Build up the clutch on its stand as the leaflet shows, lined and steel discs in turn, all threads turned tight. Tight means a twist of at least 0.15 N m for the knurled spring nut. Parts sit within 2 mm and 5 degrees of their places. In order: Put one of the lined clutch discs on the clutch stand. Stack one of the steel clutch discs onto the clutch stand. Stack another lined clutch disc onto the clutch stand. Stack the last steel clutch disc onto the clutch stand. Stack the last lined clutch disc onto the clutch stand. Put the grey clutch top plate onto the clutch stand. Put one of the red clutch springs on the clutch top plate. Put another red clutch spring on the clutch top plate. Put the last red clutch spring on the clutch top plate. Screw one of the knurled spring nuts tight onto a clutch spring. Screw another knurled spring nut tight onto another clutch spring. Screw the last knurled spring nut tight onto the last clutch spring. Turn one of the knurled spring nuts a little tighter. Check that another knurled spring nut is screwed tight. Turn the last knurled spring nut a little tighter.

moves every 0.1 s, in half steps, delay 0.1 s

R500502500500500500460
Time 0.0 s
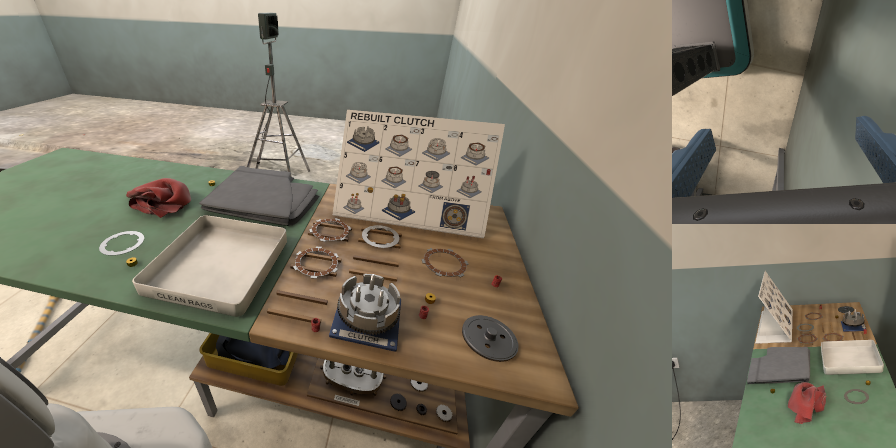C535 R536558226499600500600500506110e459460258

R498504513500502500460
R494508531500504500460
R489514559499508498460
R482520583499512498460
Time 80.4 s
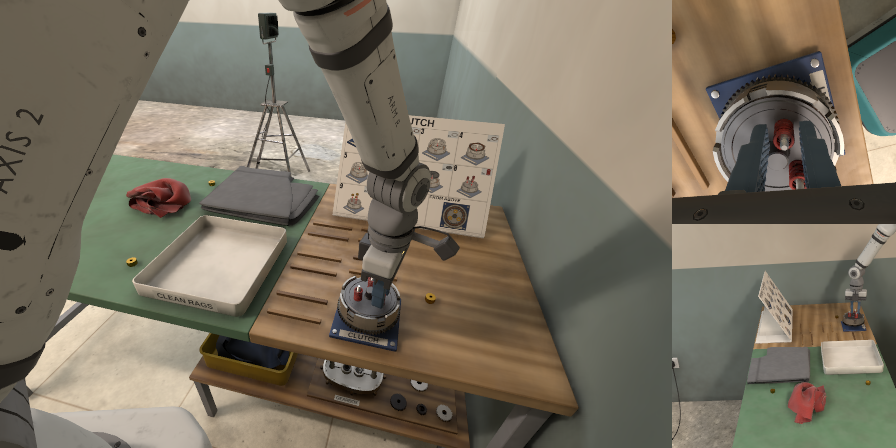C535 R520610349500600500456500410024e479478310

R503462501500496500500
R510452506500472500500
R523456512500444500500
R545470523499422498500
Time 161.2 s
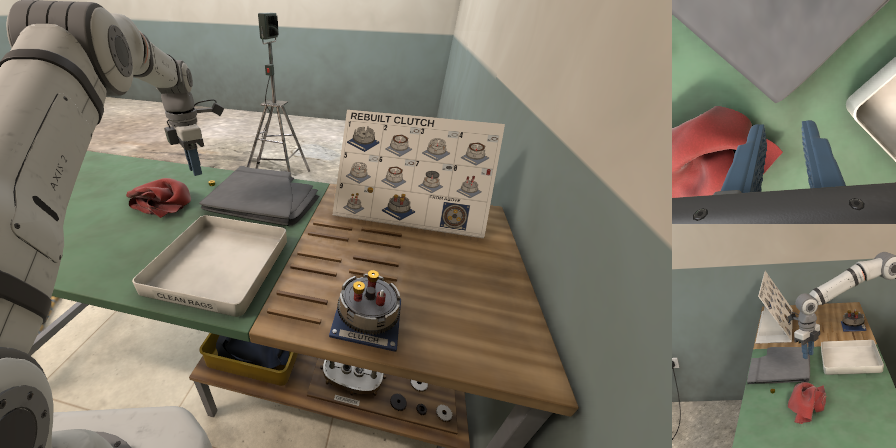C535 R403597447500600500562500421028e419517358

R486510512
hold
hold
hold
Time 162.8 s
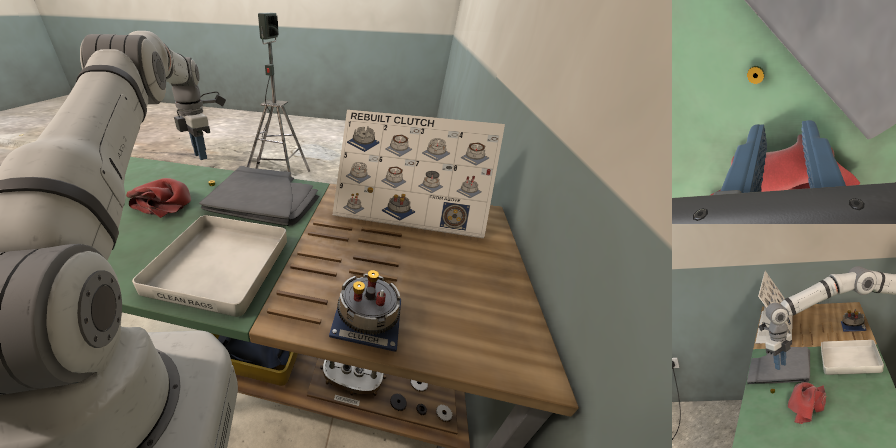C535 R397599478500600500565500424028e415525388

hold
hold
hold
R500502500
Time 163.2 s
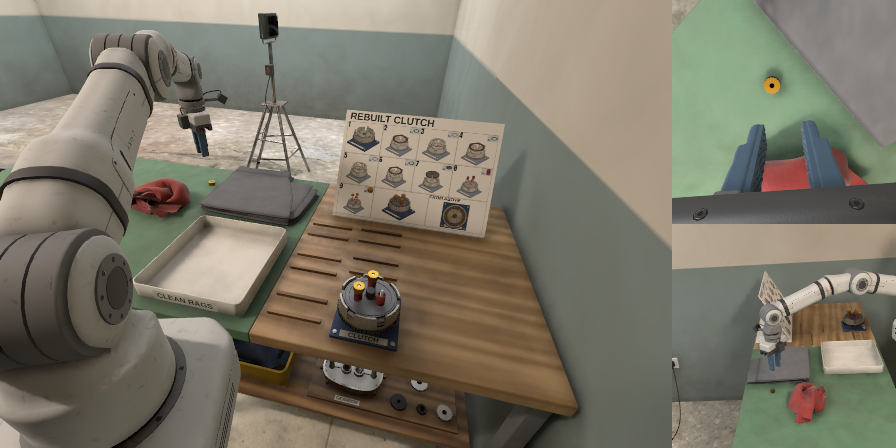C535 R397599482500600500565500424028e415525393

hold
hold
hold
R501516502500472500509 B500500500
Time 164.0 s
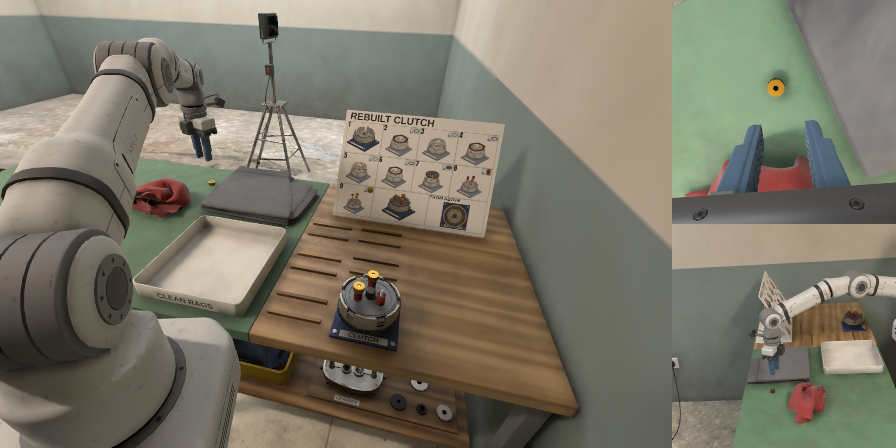C535 R397604484500600500587500451036e414529394

R499546507500412500500
R499548507500412500500
R501546506500416500500
R500540504502430499500
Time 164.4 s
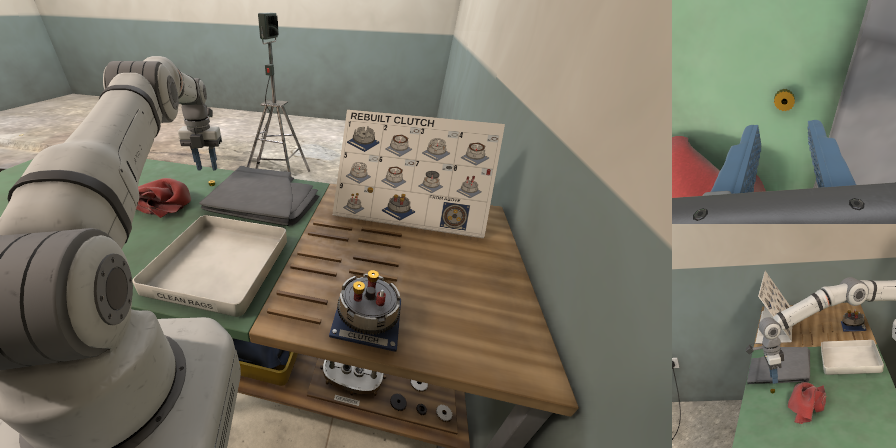C535 R397614485500600500599500513037e414537396

R499532503502448499500
R500518500500472500500
R500508500500490500500
hold
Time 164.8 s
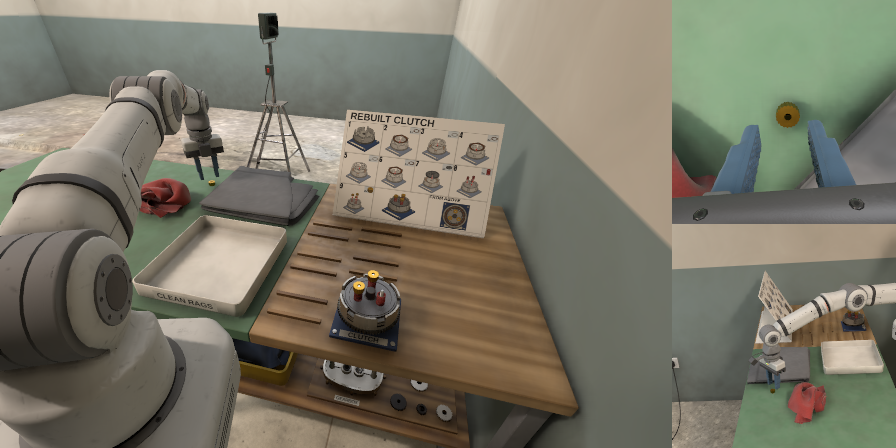C535 R397620486500600500586500550037e414542397

hold
hold
hold
R501520506
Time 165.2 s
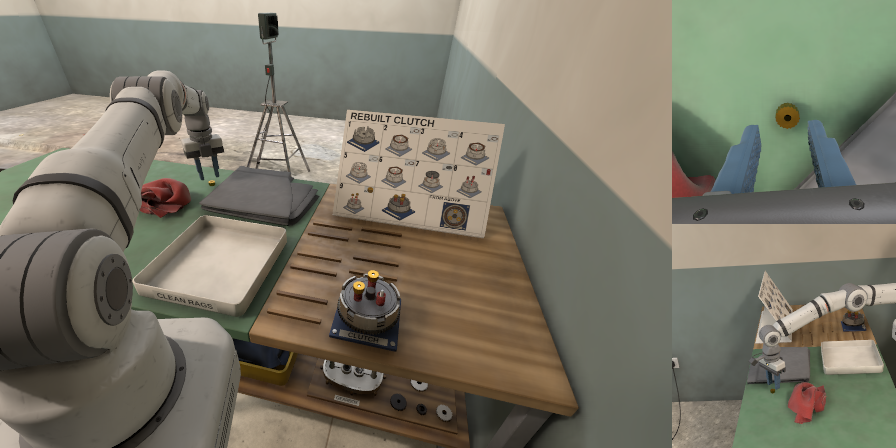C535 R397620486500600500586500551037e414541397

R501536511
R500544509
R499532503
R499518498
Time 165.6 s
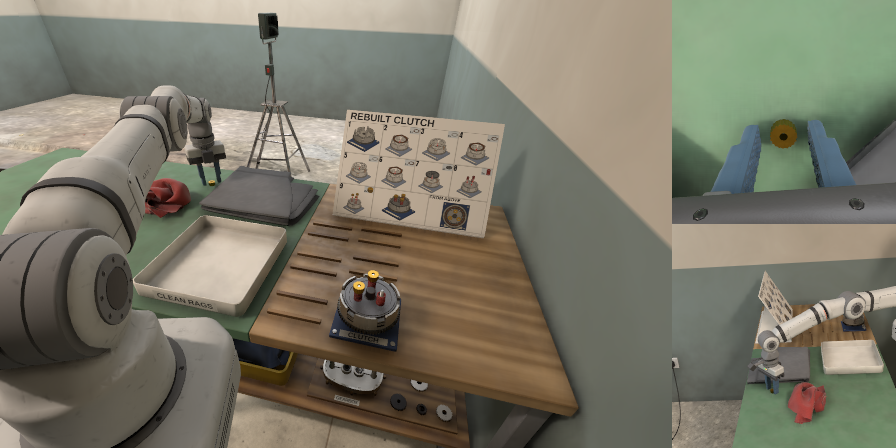C535 R397627487500600500586500551037e414550397

R500506500
hold
hold
R500504500500500500464
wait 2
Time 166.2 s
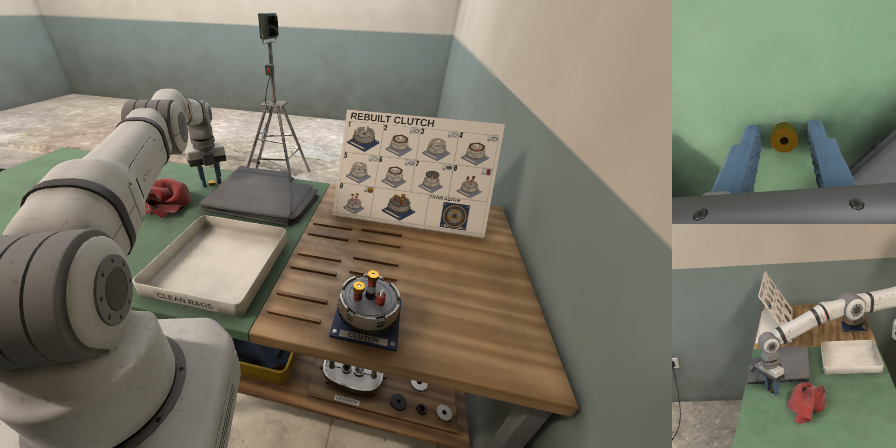C535 R397628487500600500586500551037e414551398

hold
hold
hold
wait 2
R502484499500498500500
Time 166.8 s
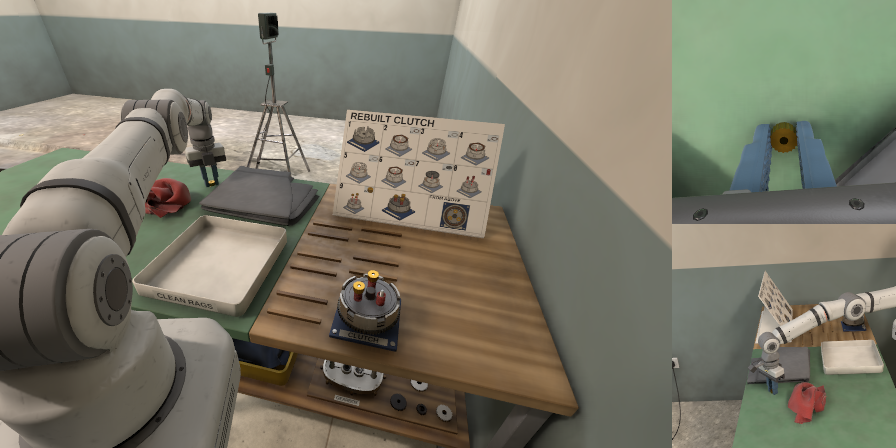C535 R397628487500600500586500551019e414551398

R503460498500496500500
R508428493500488500500
R515412482500482500500
R528406468500480500500
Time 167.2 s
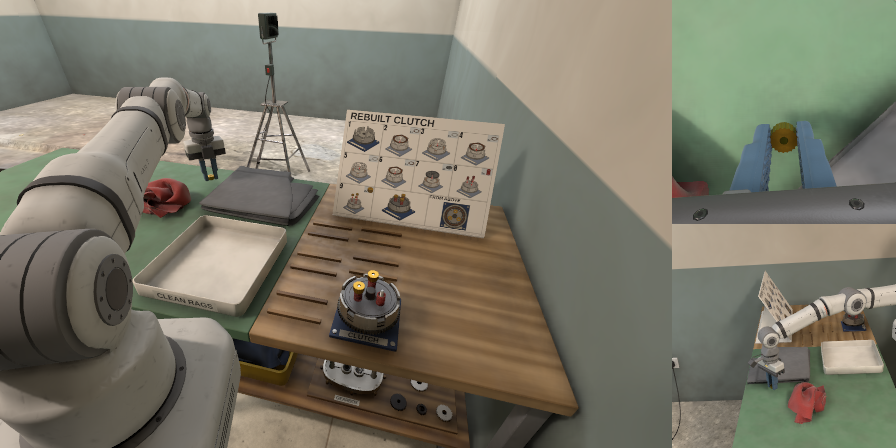C535 R398620487500600500584500555019e415543397

R540414453499480498500
R553434439499478498500
R561454429500478500500
R566472422500480500500
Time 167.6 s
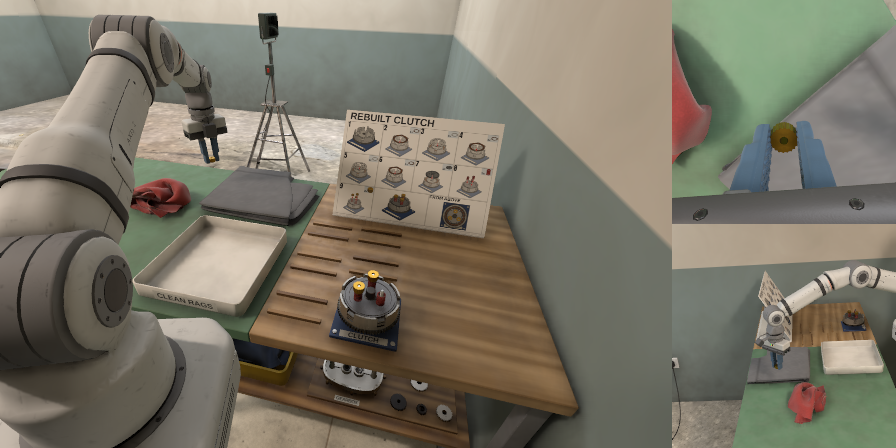C535 R406602477500600500574500567019e419516390

R570486420499480498500
R571498417497478499500
R572502419497478499500
R572502419499480498500
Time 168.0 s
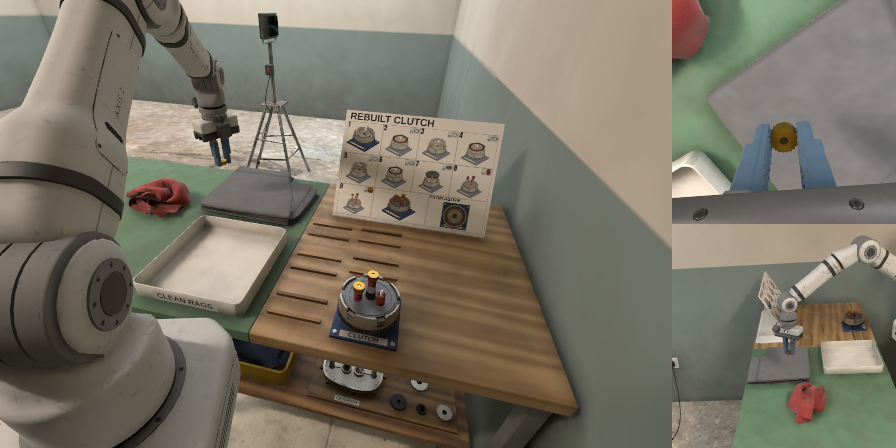C535 R420598461500600501563500578019e427496378

R569502418500480500500
R571502417500478500500
R572502419499478498500
R572502419497480499500
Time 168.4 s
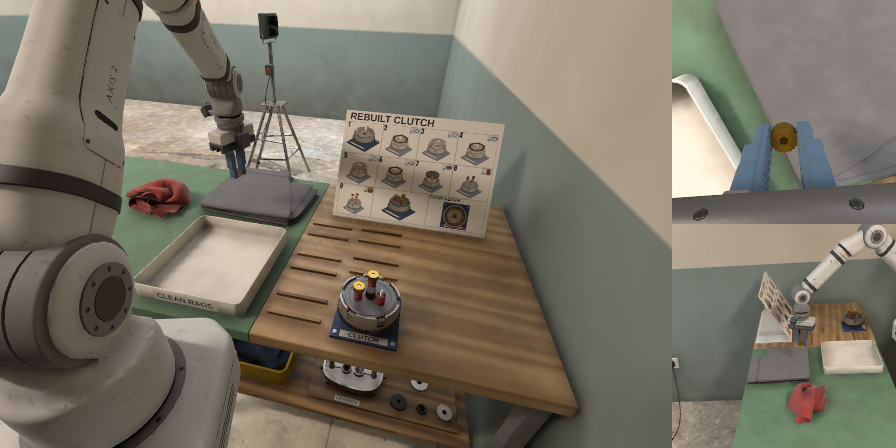C535 R436598443499600501550499587019e434484368

R572502419497480499500
R572502419500478500500
R569502418500478500500
R569502418499480498500
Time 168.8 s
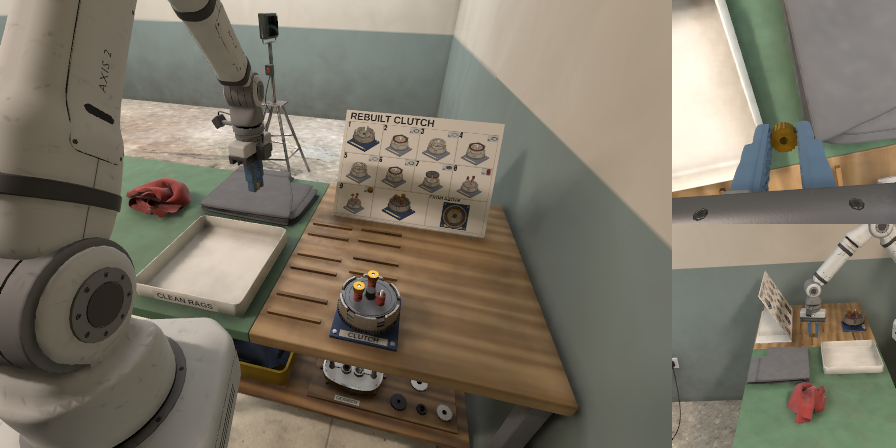C535 R451598426499600501535500594019e441476358

R572502419499480498500
R572502419499478498500
R572502419499478498500
R572502419499478498500
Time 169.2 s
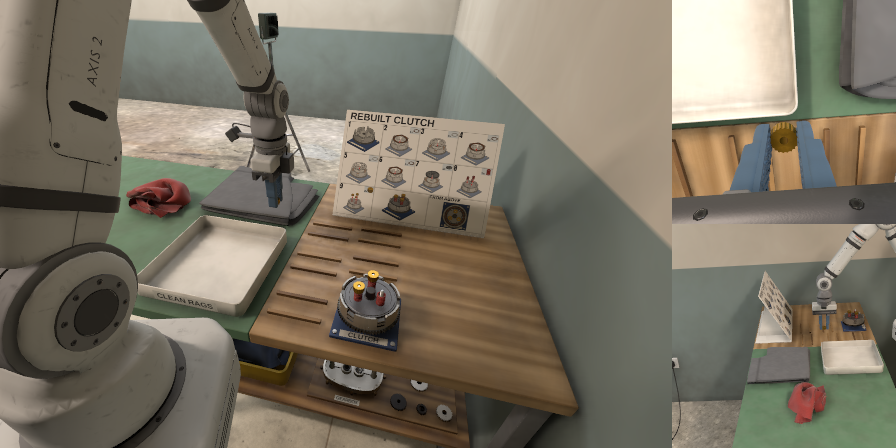C535 R466598408500600501520499598019e448471348

R572502419499480498500
R572502419499480498500
R572502419500480500500
R572502419498478501500
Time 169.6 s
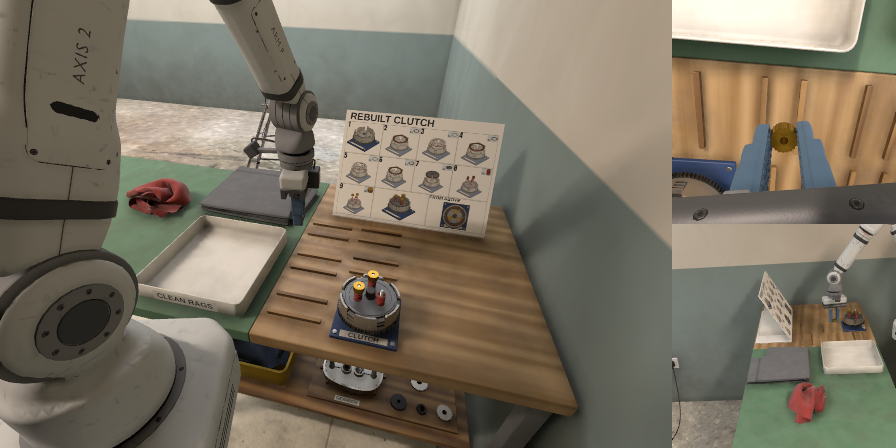C535 R481598391500600501505499600019e454468339

R571502417497478499500
R572502419499478498500
R572502419499478498500
R572502419499480498500
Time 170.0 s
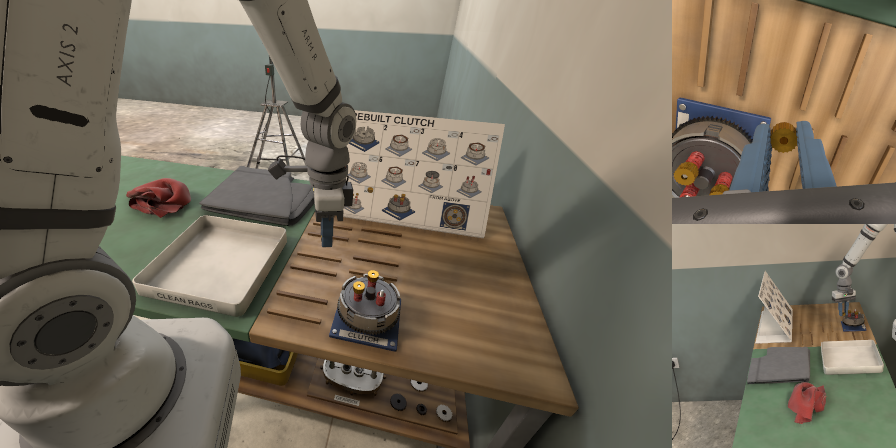C535 R496598373499600501488499599019e460466331

R570504420499480498500
R567504424499482498500
R564506430497484499500
R549508448
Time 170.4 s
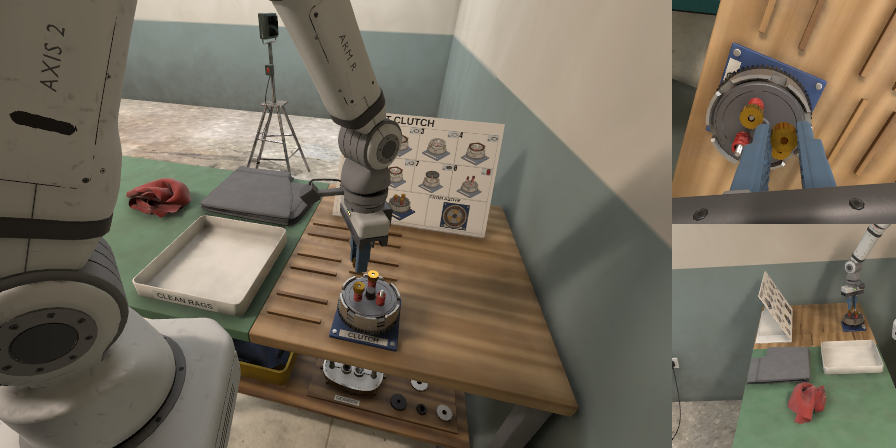C535 R511598356500600501474499597019e466466323

R530510467
R513506486
R505504497
hold
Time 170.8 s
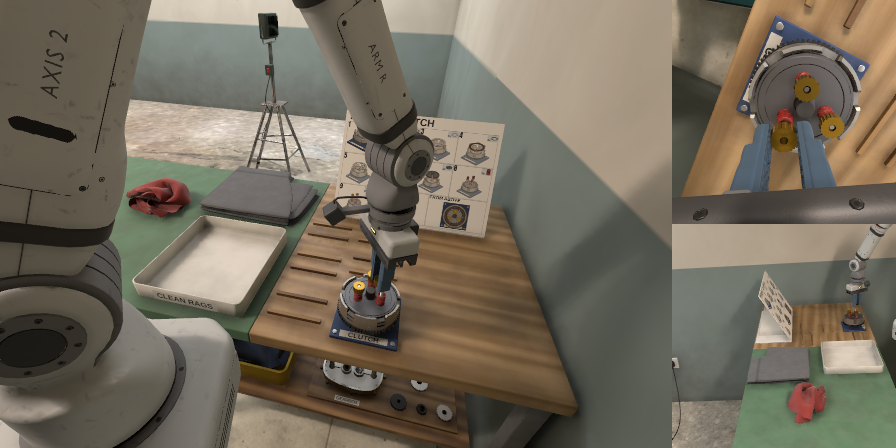C535 R518599348500600500470500595019e470467321

hold
R504514503
R509524504
R509528504
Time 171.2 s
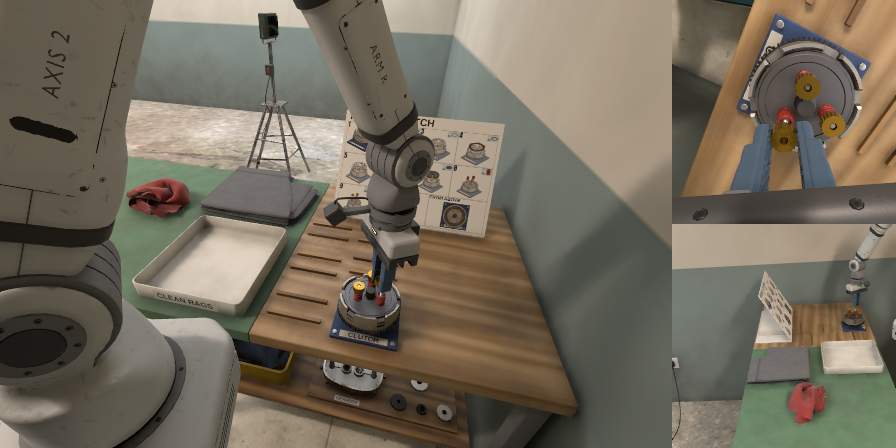C535 R519600348500600500470500596019e471467321

R504522503
R500520500502500499500
R500516500
R500510500
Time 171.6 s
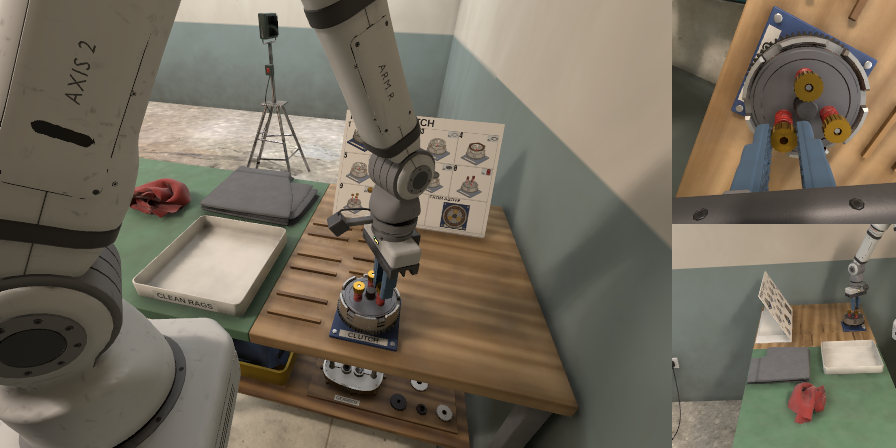C535 R520605349500600500470500596019e475470323

hold
hold
R500506500500546500500
R500506500500592500500
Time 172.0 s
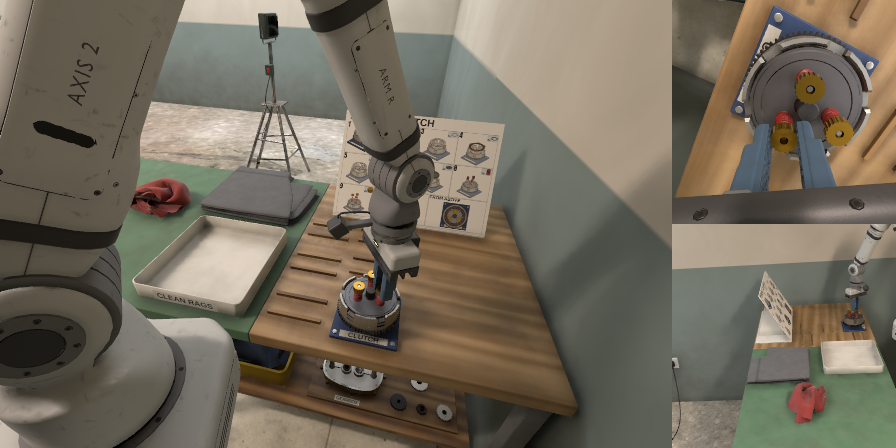C535 R520606348500600500474500596019e476470324

R500506500500612500500
R500506500501614502500
R501506502501614502500
R501506502500614500500
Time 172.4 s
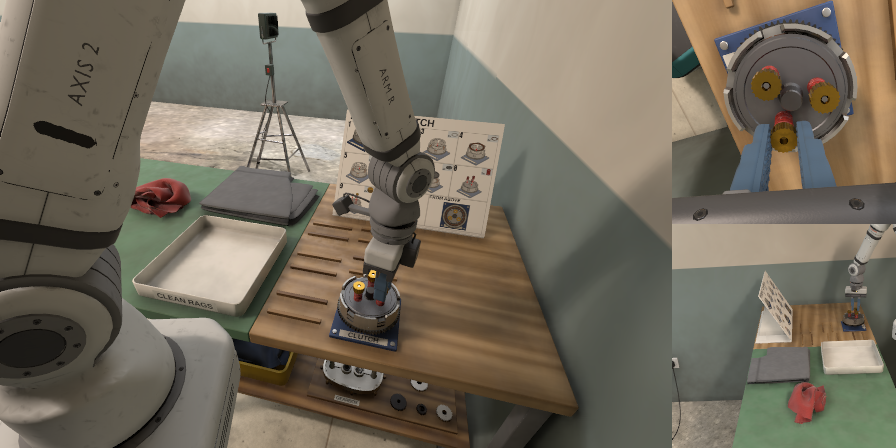C535 R520606348500600500552500586019e476470324

R501506502500614500500
R501506502502616499500
R501506502502616499500
R501506502500614500500
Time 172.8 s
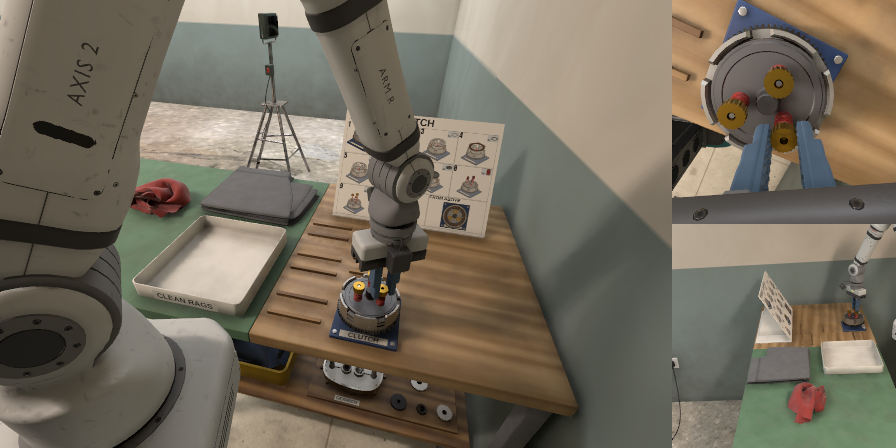C535 R520606348500600500598500519019e476470324

R501506502500614500500
R501506502503614501500
R501506502503614501500
R501506502500616500500
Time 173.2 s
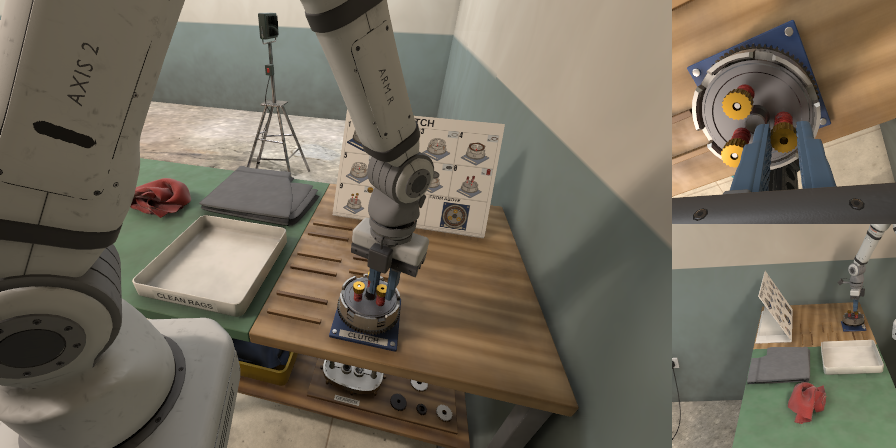C535 R520606348500600500580500440019e476470324

R501506502500616500500
R501504502502614499500
R501504502502614499500
R503504501503614501500
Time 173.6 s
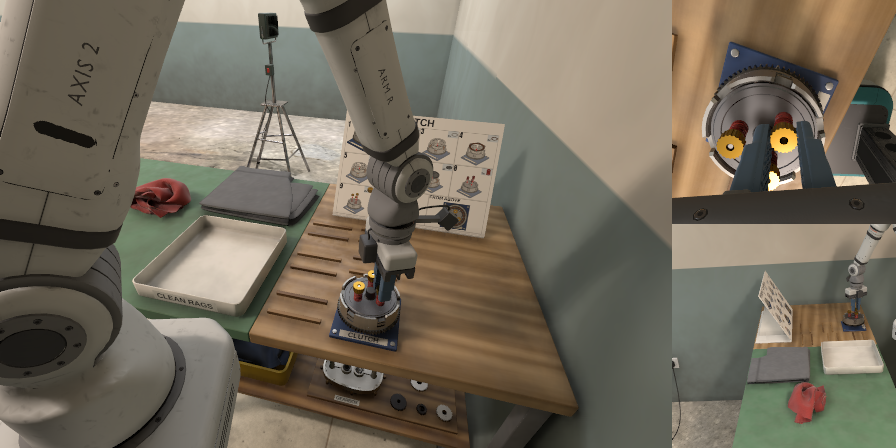C535 R519606348500600500509500400019e476470324

R503504501503614501500
R503504501500616500500
R503504501500616500500
R503504501502614499500
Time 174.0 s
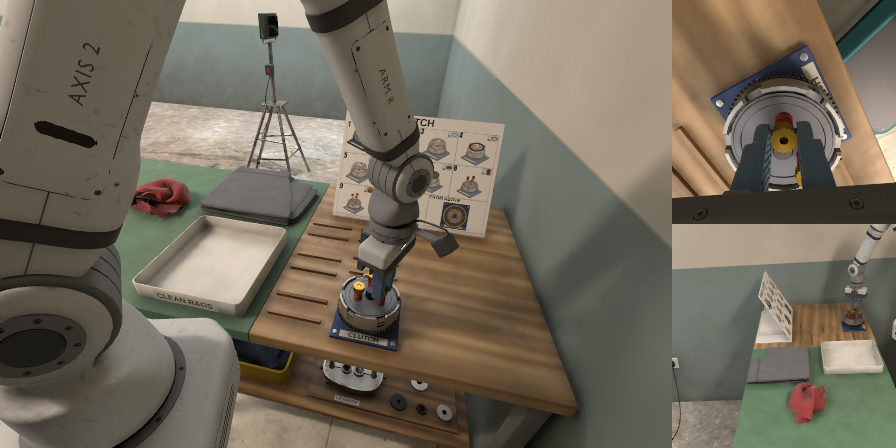C535 R520606349500600500432500427019e476470324

R503504501502614499500
R503504501502614499500
R500504500502614499500
R500504500502614499500
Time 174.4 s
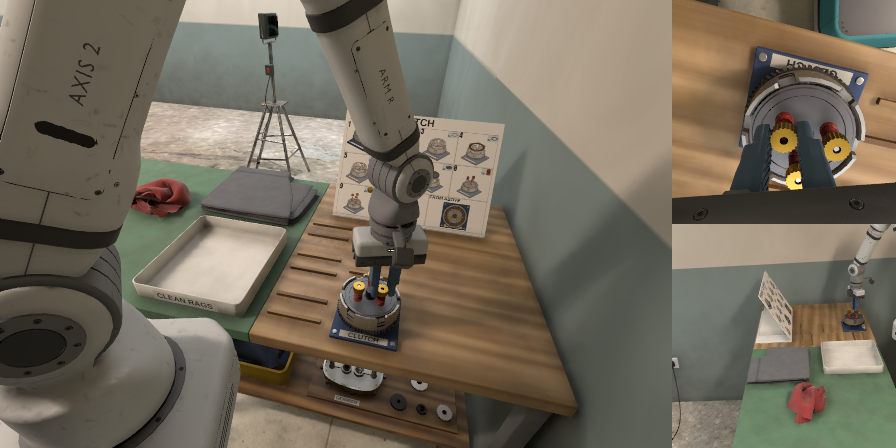C535 R520606349500600500400500501019e476470324

R500504500500616500500
R500504500501608502500
R500504500501568502500
R500504500500524500500
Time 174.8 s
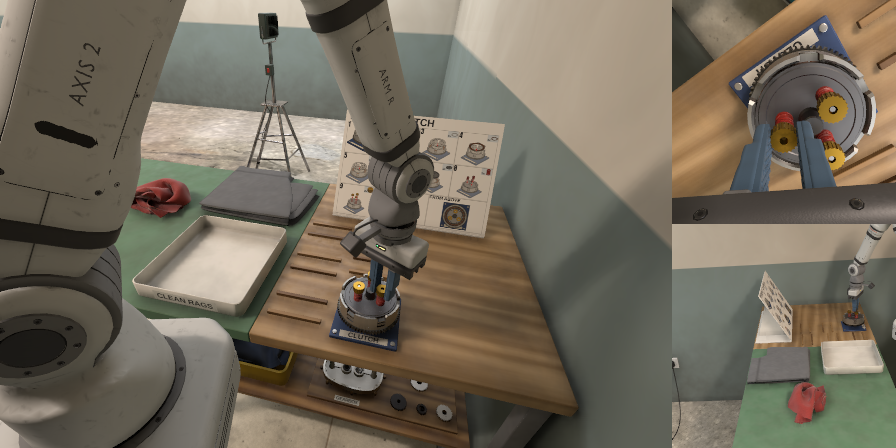C535 R520606349500600500430500572019e476470324

hold
hold
R500504500500500500510
R500504500500500500508
hold
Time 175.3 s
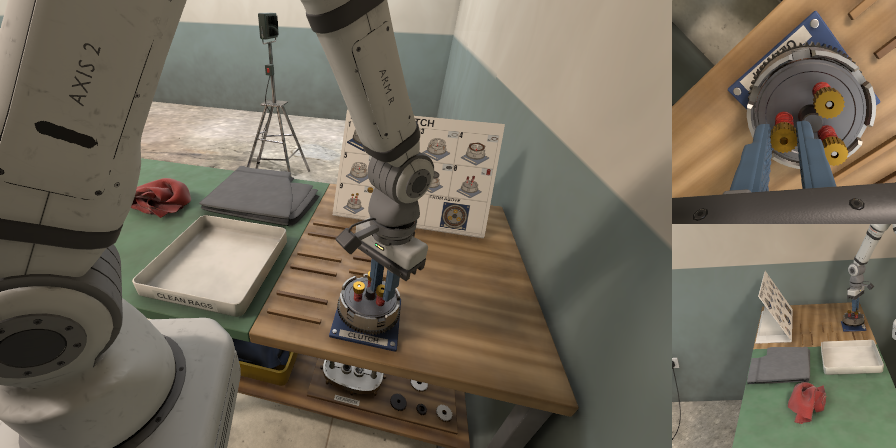C535 R520606349500600500434500575020e476470324

hold
R500502500500492500500
R500502500500452500500
R500502500500410500500
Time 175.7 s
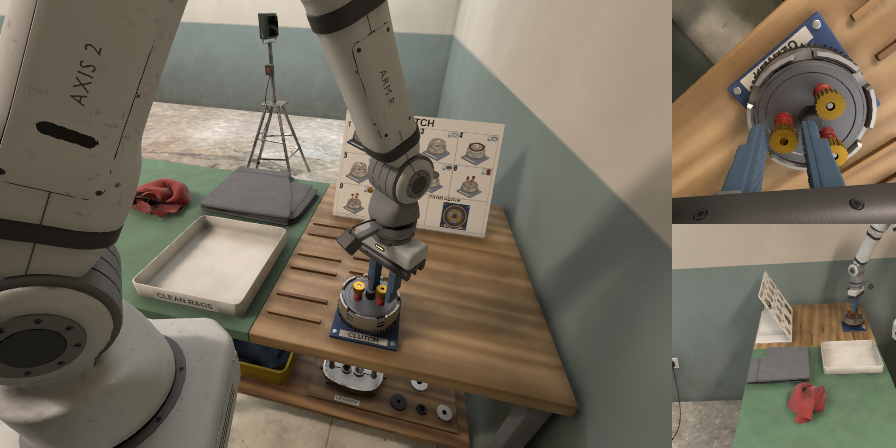C535 R520606349500600500429500571027e476470324

R500502500500392500500
R500502500500388500500
R500502500500386500500
R500502500500386500500
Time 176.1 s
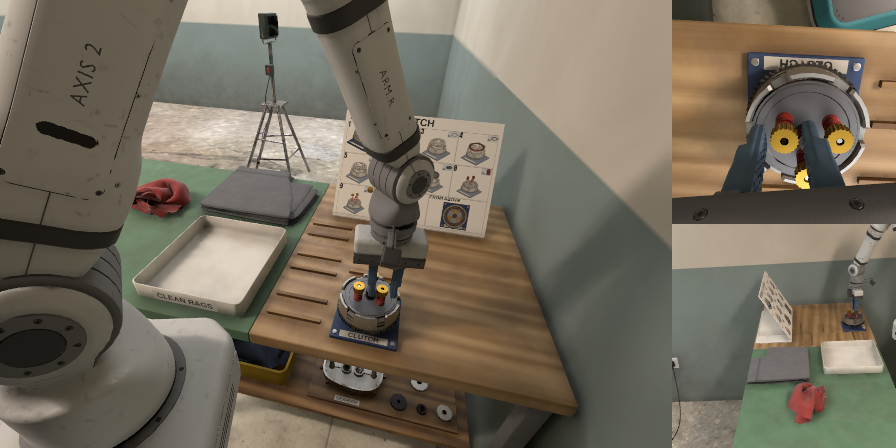C535 R520606349500600500400500499027e476470324

R500502500499388498500
R500502500499388498500
R500502500500386500500
R500502500500386500500
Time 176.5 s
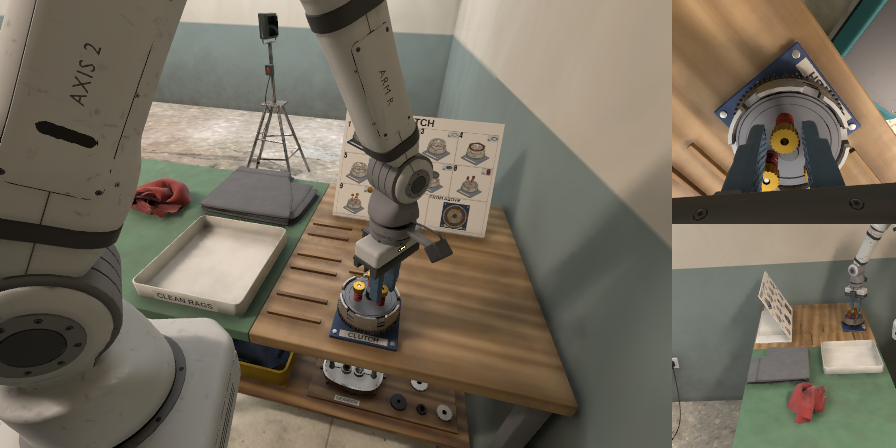C535 R520606349500600500434500425027e476470324

R500502500500388500500
R500502500500388500500
R500502500499386498500
R500502500499386498500
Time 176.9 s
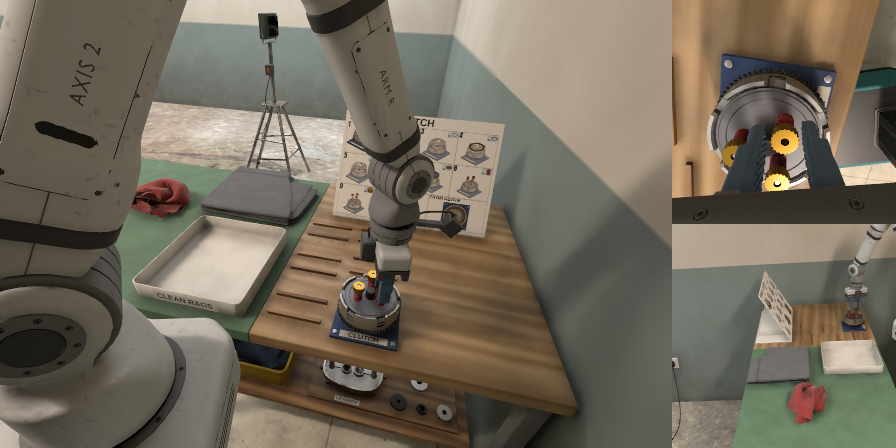C535 R520606349500600501511501401027e476470324

R500502500497386499500
R500502500498386501500
R500502500500388500500
R500502500500388500500
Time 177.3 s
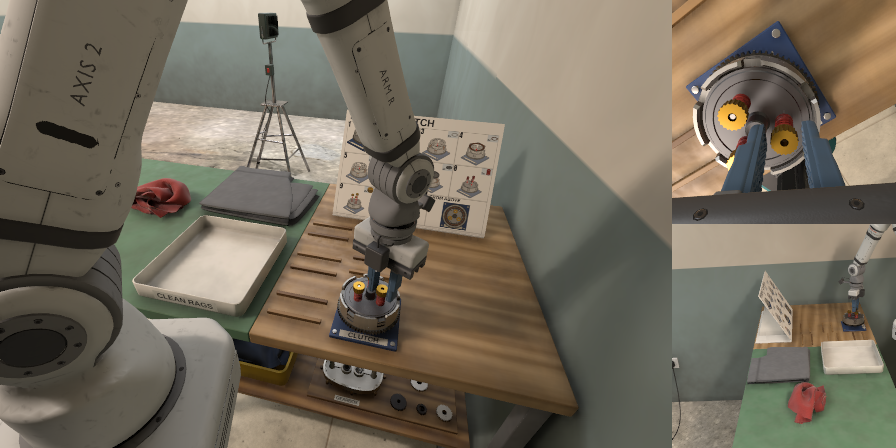C535 R520606349500600500581500442027e476470324

R500502500499386498500
R500504500499386498500
R500502500500388500500
R500502500500388500500
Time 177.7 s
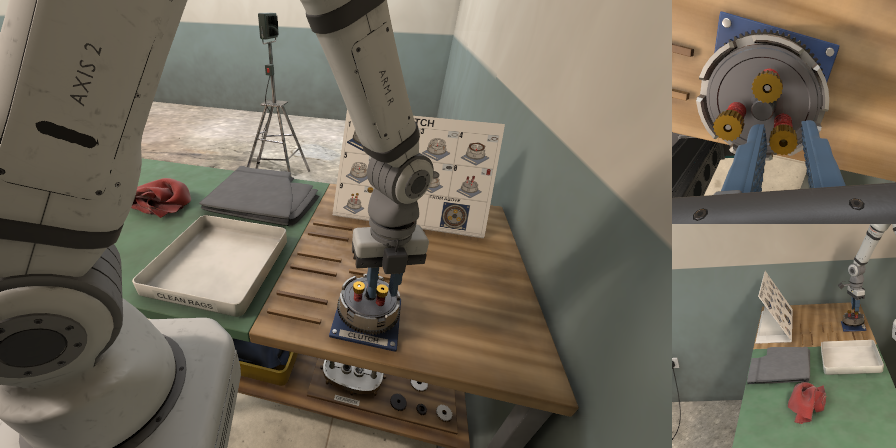C535 R520606349500600500598500522027e476470324

R500502500500386500500
R500502500499386498500
R500502500499388498500
R500502500500388500500
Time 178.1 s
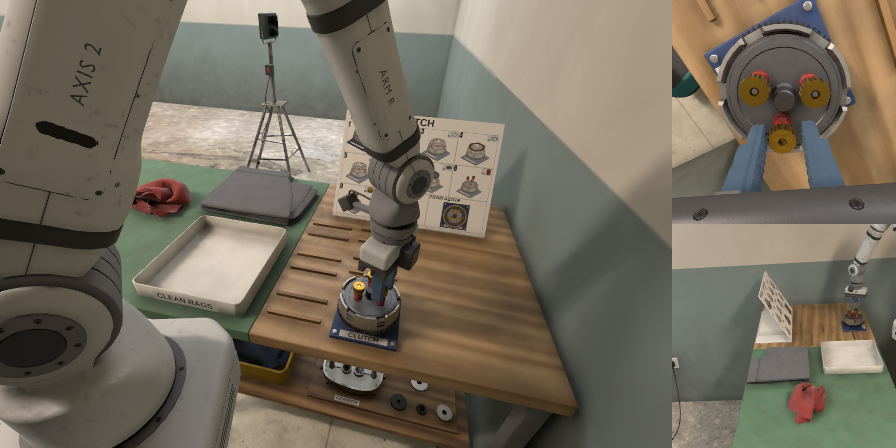C535 R520606349500600500549500587027e476470324

R500502500500386500500
R500502500499394498500
R500502500499434498500
R500502500500476500500
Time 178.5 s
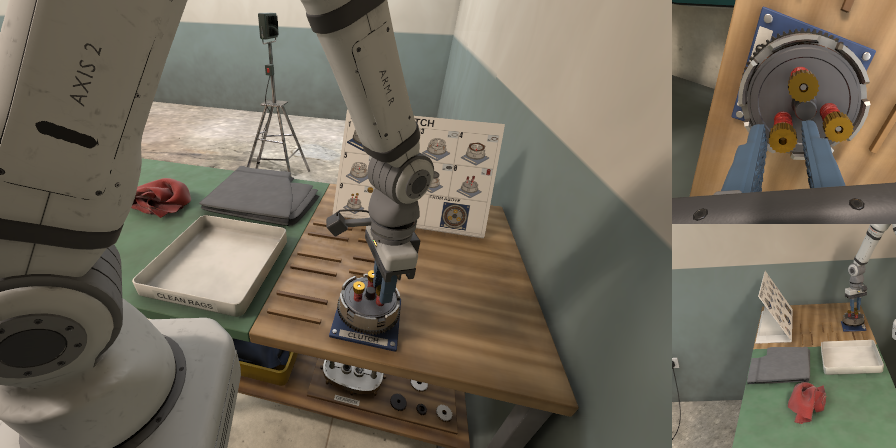C535 R520606349500600500475500597027e476470324

hold
hold
R500502500500500500473
hold
hold
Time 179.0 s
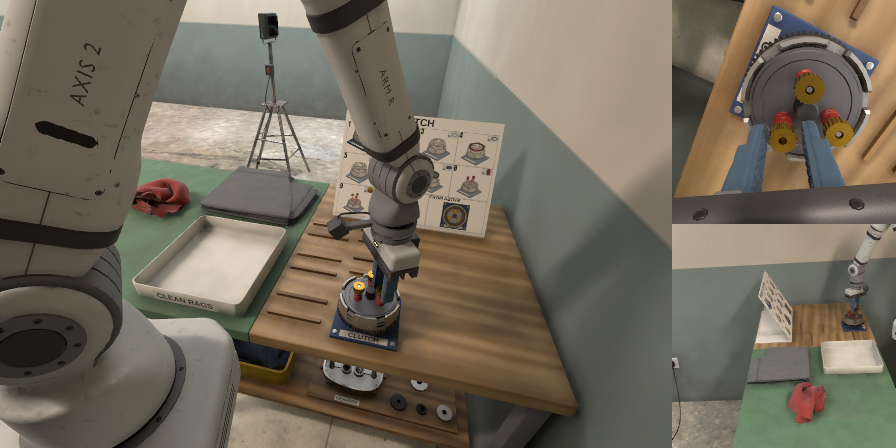C535 R520606349500600500470500595027e476470324

hold
hold
hold
R498502501500508500500
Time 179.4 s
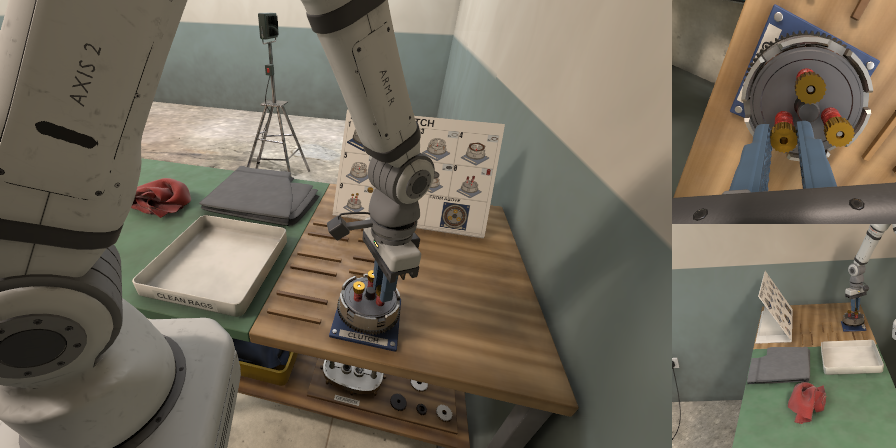C535 R520606349500600500470500595020e476470324

R498502501500546500500
R498502501500588500500
R498502501501610502500
R498502501501614502500
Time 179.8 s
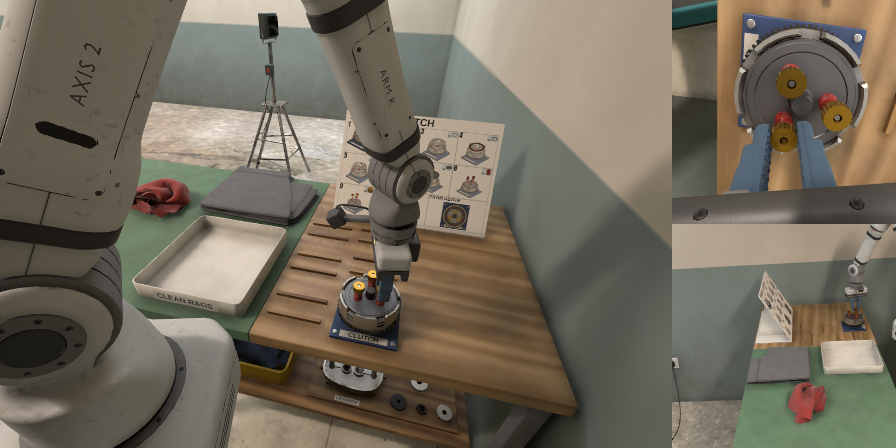C535 R520606348500600500512500599020e476470324

R498502501501614502500
R499502503500614500500
R499502503500616500500
R499502503503616501500
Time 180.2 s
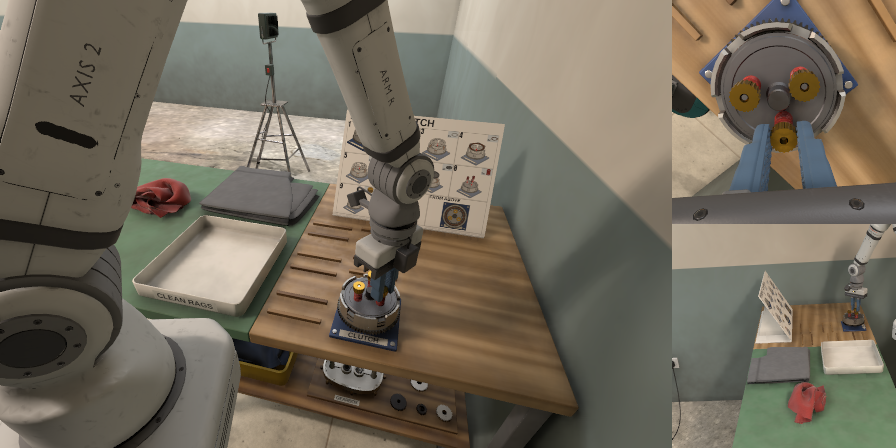C535 R520606348500600500582500557020e476470324

R499502503503614501500
R500502504502614499500
R500502504500614500500
R502502503500614500500
